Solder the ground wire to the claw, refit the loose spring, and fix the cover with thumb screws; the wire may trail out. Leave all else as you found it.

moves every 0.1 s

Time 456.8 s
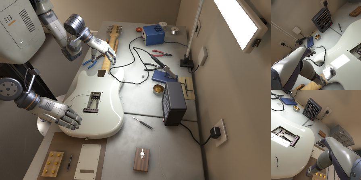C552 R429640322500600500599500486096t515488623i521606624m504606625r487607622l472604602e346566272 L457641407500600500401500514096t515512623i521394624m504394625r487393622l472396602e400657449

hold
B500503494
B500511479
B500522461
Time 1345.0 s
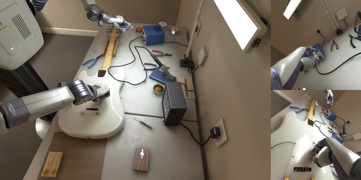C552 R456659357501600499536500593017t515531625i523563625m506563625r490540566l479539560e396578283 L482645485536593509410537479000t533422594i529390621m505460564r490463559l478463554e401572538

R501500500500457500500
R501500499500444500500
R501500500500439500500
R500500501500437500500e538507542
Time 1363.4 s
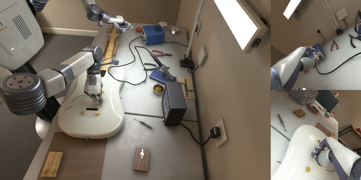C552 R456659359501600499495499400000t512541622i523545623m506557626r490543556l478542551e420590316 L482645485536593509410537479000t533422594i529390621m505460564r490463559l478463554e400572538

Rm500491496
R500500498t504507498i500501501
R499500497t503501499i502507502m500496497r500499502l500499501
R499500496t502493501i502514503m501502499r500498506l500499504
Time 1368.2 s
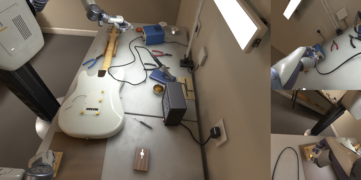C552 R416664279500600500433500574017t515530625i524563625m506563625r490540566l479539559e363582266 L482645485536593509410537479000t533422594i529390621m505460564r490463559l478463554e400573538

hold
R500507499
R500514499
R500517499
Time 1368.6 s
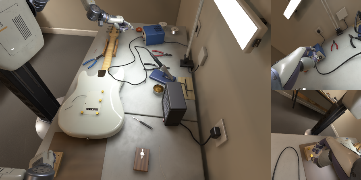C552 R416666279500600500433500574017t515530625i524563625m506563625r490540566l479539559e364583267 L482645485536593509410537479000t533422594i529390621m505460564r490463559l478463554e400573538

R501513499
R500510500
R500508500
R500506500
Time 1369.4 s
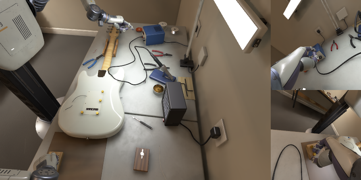C552 R416671279500600500433500574017t515530625i524563625m506563625r490540566l479539559e365585267 L482645485536593509410537479000t533422594i529390621m505460564r490463559l478463554e400573538

hold
Rt500505500i500495500m500494500
Rt500505500i500494500m500494500
Rt500505500m500497500
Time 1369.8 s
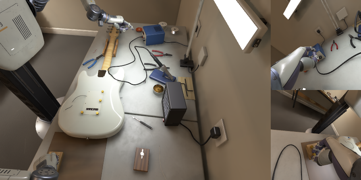C552 R416671279500600500433501574006t515536625i524556626m507557626r490540566l479539559e365585267 L482645485536593509410537479000t533422594i529390621m505460564r490463559l478463554e400573538

Rt500500499i499494499m500500499
Rt500505498i499498499m499496498
Rt501510496i499497498m499494497r500500498l500501498
Rt501511497r500500497l501500497
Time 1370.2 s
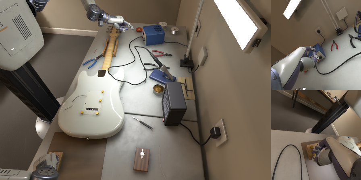C552 R416671279500600500433501574004t515536624i524555625m506555625r490540565l478539559e365585267 L482645485536593509410537479000t533422594i529390621m505460564r490463559l478463554e400573538

Rm500496498r500500497l501501497
Ri499496499r500500497l501501497
Rt500508498r500500497
Rm500495498r500500497l500500498
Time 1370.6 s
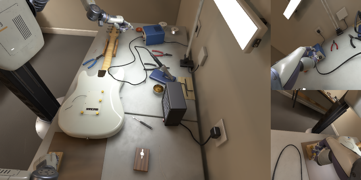C552 R416671279500600500433501574003t516537624i524555626m506556625r490540561l479540555e365585267 L482645485536593509410537479000t533422594i529390621m505460564r490463559l478463554e400573538

hold
R500496500r500501497l500500498
R500488501
R500478501500497500500e495490498
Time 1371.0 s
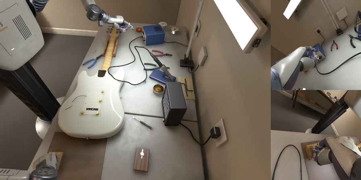C552 R416669279500600500433501574003t515537625i524555626m506556626r490541558l479540553e365585267 L482645485536593509410537479000t533422594i529390621m505460564r490463559l478463554e400573538

R500469503500492500500r500501499l500501499e497484498
R501460507500485500500
R502452513500480500500
R505457524500477501500r499501499
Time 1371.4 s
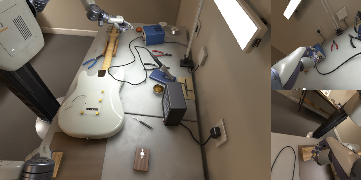C552 R417655281501600500422501562003t515537625i524555626m506556626r490542557l478541552e364579267 L482645485536593509410537479000t533422594i529390621m505460564r490463559l478463554e400573538

R510472538500477501500t500509497i498495498l500501499
R514488550500478501500t500511497m500494498e532491511
R516496556500478500500t500508497i499496498m500495498r500501499
R516499557500479500500t500509497
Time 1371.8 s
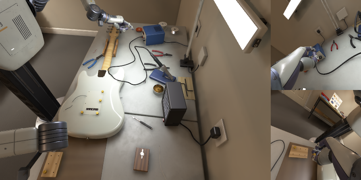C552 R421648297500600500407501537003t515537625i524555625m507556626r490543556l478542551e374575270 L482645485536593509410537479000t533422594i529390621m505460564r490463559l478463554e400572538

R515501557500479500500
R515500557500479500500t500508498i499496499e543498524
R515500557500479500500e544497528
R516500556500479500500e543498531
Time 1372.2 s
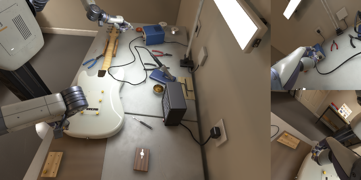C552 R427648318501600499401501510003t515537625i524555625m507556626r490543556l478542551e390574278 L482645485536593509410537479000t533422594i529390621m505460564r490463559l478463554e400573538

R516500556501480500500e543501535
R516500557501479500500e543502539
R515500557500479500500e542501544
R514504553500480500500e537502544
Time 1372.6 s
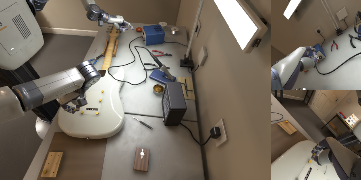C552 R434648340500600500401500483003t515537625i524555625m507556626r490543556l478542551e406575292 L482645485536593509410537479000t533422594i529390621m505460564r490463559l478463554e401572538

R513510548500483500500
R510515537501488500500
R505520521501493500500
R502517507t500509497
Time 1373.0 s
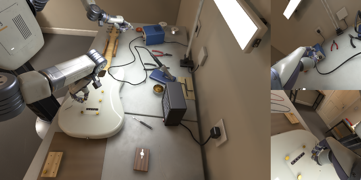C552 R438653354500600500406500466003t515537625i524555625m507556626r490543556l478542551e416578305 L482645485536593509410537479000t533422594i529390621m505460564r490463559l478463554e400572538

R500511501
hold
hold
hold
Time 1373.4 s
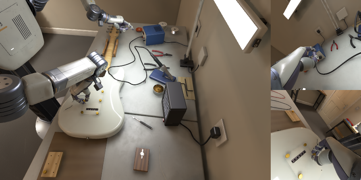C552 R438656354500600500406500466003t515537625i524555626m507556626r490543556l478542551e416580306 L482645485536593509410537479000t533422594i529390621m505460564r490463559l478463554e400572538

R500501500
R500503500
R500506500
R500506500
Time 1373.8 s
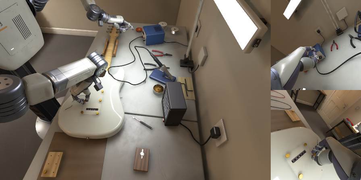C552 R438656354500600500406500466003t515537625i524555626m507556626r490543556l478542551e416581306 L482645485536593509410537479000t533422594i529390621m505460564r490463559l478463554e400572538

R500505500
R500504500
R500504500
R500504500
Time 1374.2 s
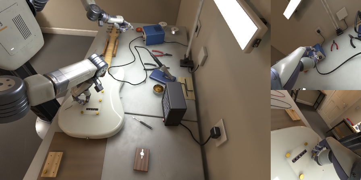C552 R438658355500600500406500466003t515537624i524555625m507556626r490543556l478542551e416582306 L482645485536593509410537479000t533422594i529390621m505460564r490463559l478463554e400572538

R500503500
R500499500
hold
hold
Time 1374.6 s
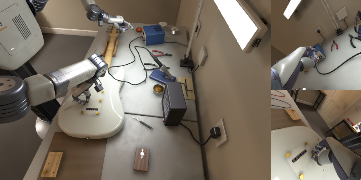C552 R438659355500600500406500466003t515537624i524554625m507556626r490543556l478542551e416582306 L482645485536593509410537479000t533422594i529390621m505460564r490463559l478463554e400572538

hold
hold
hold
R501501500500501500500
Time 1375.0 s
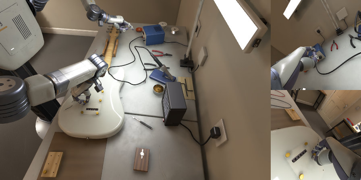C552 R438659355500600500406500466003t515537624i524554625m507556626r490543556l478542551e416582306 L482645485536593509410537479000t533422594i529390621m505460564r490463559l478463554e400572538

R501501500500506500500
R501501499500524500500
R500501499500543500500t499510497i499495498m499493497e487506479
R501501499500557500500t499509497i499496498m499494497
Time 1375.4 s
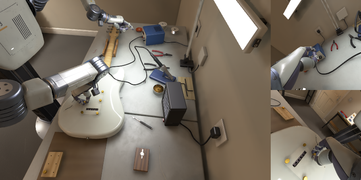C552 R438659355500600500400500491003t515538624i524554625m506556626r490543556l478542551e414584303 L482645485536593509410537479000t533422594i529390621m505460564r490463559l478463554e400572538

R500501499500560500500t500510497m499493497e475505465
R500500499500562500500t501511496i498495498
R500500499501562500500t501512496m500492496e466501461
R500500500501562500500t502512496i498494498m500493497
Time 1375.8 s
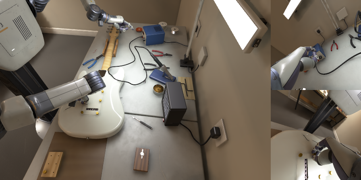C552 R438659354500600499423501564002t514538624i524555625m506556626r490543556l478542551e404586290 L482645485536593509410537479000t533422594i529390621m505460564r490463559l478463554e400573538

R500500500501561499500t501508498i499496499m500494498
R501500500500560499500t501509497i498495498m500494497e458493466
R501500500501559500500t501508497
R501500500501552500500t501509497e472480480
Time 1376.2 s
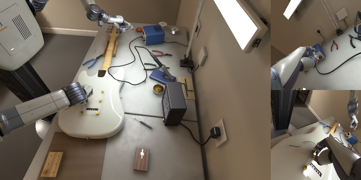C552 R437659354500600499490501599002t515538624i524556625m506555626r490543556l478542551e389583278 L482645485536593509410537479000t533422594i529390621m505460564r490463559l478463554e400572538

R501500500501544500500t501510497i499493498e483473489
R502500499500538499500t501512496
R501500500500534499500e495477499
R501500500500532500500m500494497e492495496
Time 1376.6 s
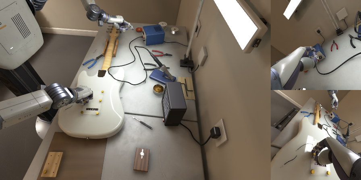C552 R437659354500600500541500591002t515538624i525555626m506555625r490543556l478542551e384574275 L482645485536593509410537479000t533422594i529390621m505460564r490463559l478463554e401572538

R501500500500530500500t501512496m500494498e487515492
R501500500500531500500
R500501500500535500500t501511496m500495498
R501501500500541500500t501513495
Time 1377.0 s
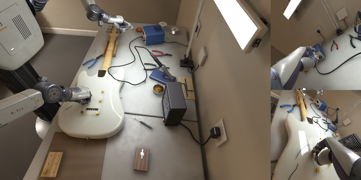C552 R437659354500600500573500568002t515538624i525555626m506555626r490543556l478542551e379581272 L482645485536593509410537479000t533422594i529390621m505460564r490463559l478463554e400572538

R501501500500546500500t500509497i498496498m500496498
R501500500500552499500t501510497i498495498
R501500500500557500500t501512496i498494498m499495498e528533522
R502501500500560500500t501513495
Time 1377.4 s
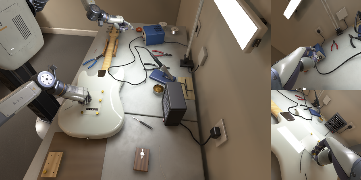C552 R437659354500600500599500511002t515538624i525555625m506555625r490543556l478542551e382594275 L482645485536593509410537479000t533422594i529390621m505460564r490463559l478463554e400572538

R502501500500562500500
R502500500499561500500e544532545
R501501500499561500500t501513496e545518546
R501501500499561501500e547497546
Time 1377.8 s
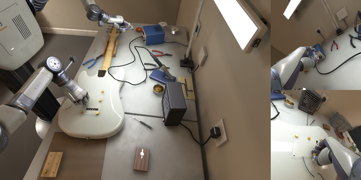C552 R437659355501600501578500437002t515537624i524554625m506554625r490543556l478542551e398605289 L482645485536593509410537479000t533422594i529390621m505460564r490463559l478463554e400572538

R502500500499561501500e546474542
R502500499499561501500e541463538
R502500499499558501500t502514495e531467532
R501500499499540501500
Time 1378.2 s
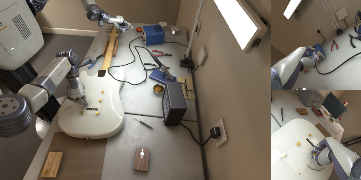C552 R437659355502600500512500401002t514537624i524553625m506554625r490543556l478542551e413595303 L482645485536593509410537479000t533422594i529390621m505460564r490463559l478463554e400573538

R501500499500519501500e507490508
hold
hold
hold
